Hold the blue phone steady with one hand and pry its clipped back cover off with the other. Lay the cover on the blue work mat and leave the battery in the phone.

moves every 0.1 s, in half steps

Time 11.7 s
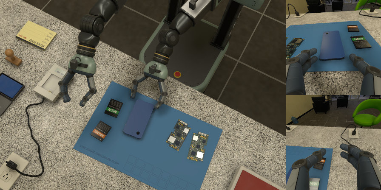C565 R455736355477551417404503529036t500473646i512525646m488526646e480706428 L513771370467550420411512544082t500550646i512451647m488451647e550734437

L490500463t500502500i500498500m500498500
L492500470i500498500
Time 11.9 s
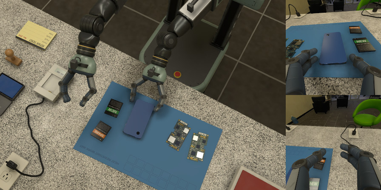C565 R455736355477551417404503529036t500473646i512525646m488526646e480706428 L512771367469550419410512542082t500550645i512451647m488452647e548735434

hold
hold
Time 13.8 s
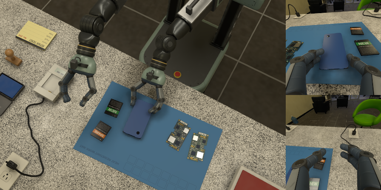C565 R455736355477551417404503529036t500473646i512525646m488526646e480706428 L512771365469550419410512542062t500543646i512470646m488459647e547735432

Lt500493500i500503500
hold
hold
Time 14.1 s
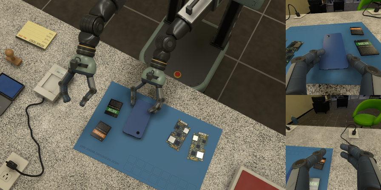C565 R455736355477551417404503529036t500473646i512525646m488526646e480706428 L512771365469550419410512542060t500542646i512472646m488459647e547735432

L500496500
L500494500
L501488498
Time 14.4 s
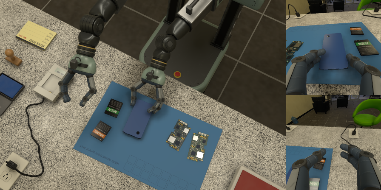C565 R455736355477551417404503529036t500473646i512525646m488526646e480706428 L512771365469550419410512542060t500542646i512472646m488459647e547735432

L501484498
L501480498t500493499i500501500m500509500
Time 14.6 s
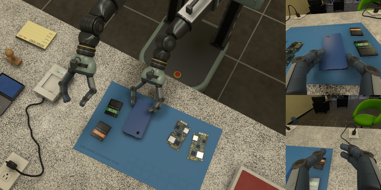C565 R455736355477551417404503529036t500473646i512525646m488526646e480706428 L512770365469550419410512542056t500540646i512472646m488462646e547734432

L499474497t500493499i500503500m500507500
L499466497m500508500
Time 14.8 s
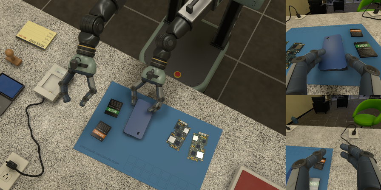C565 R455736355477551417404503529036t500473646i512525646m488526646e480706428 L512769364469550419410512542054t500538645i512473646m488462647e547733432

L500460500i500503500
L501454503t500496499i500501500m500508499
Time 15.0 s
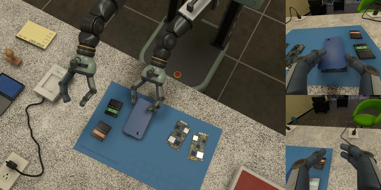C565 R455736355477551417404503529036t500473646i512525646m488526646e480706428 L512766364469550419410512542049t500536645i512475646m488465647e547730432

L502454505t500500501i500490501m500501500
L502466505t500502501i500490501m500497500
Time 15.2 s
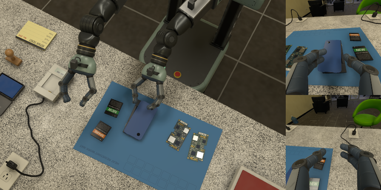C565 R455736355477551417404503529036t500473646i512525646m488526646e480706428 L512762364469550419410512542046t500534645i512474646m488469646e548727432

hold
hold
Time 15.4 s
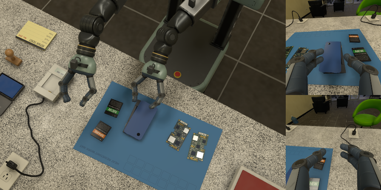C565 R455736355477551417404503529036t500473646i512525646m488526646e480706428 L512760365469550419410512542052t500536646i512467647m488466646e548726432

L500496500
hold
Lt500508500i500491500m500492500
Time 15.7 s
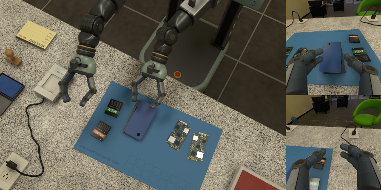C565 R455736355477551417404503529036t500473646i512525646m488526646e480706428 L512760365469550419410512542053t500536646i512466647m488466646e548726432

Lt500520500i500480500m500480500
L501500498t500521500i500478500m500478500
